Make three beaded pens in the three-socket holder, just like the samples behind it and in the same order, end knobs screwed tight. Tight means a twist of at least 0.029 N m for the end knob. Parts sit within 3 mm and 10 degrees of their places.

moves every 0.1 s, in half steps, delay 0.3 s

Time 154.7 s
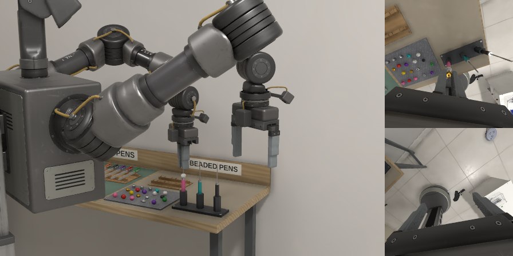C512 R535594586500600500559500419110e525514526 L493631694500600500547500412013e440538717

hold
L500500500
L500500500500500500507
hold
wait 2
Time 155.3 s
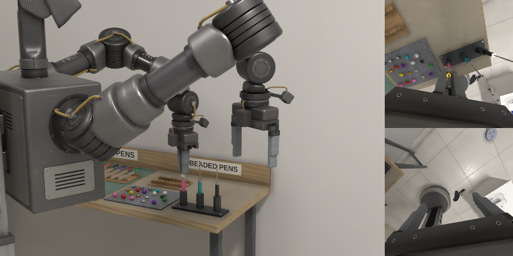C512 R535594586500600500559500419110e525514526 L493632693500600500547500412013e440539717

L500496500
L500476500
L498450502500498500500
L492420504e478442494
L482408506500494500500
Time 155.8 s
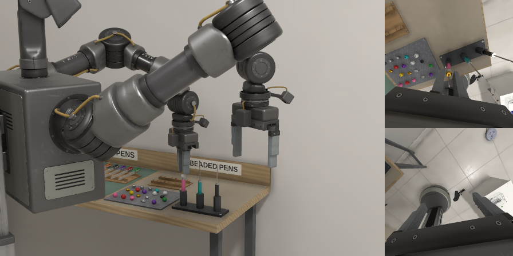C512 R535594586500600500559500419110e525514526 L493632693500600500547500412020e440539717

L464436510502482500500
L448480516500468500500
L430528527500462500500
L418554535500464500500
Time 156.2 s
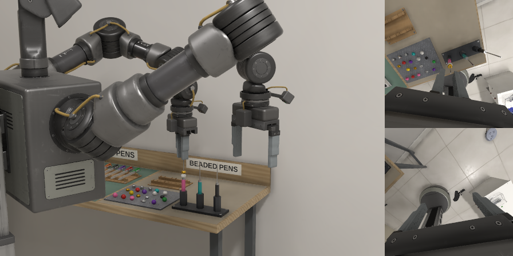C512 R535594586500600500559500419110e525514526 L491619694500600500548500412020e436529716

L408568537500468502500
L408568535498472502500
L406568535500476500500e434540557
L408566537500478500500
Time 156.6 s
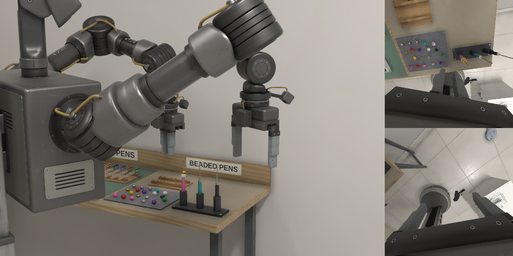C512 R535594586500600500559500419110e525514526 L479621699501600501567500426020e427531726

L408568537500480500500
L410568537500480500500
L410568537500482502500
L418562533500484502500
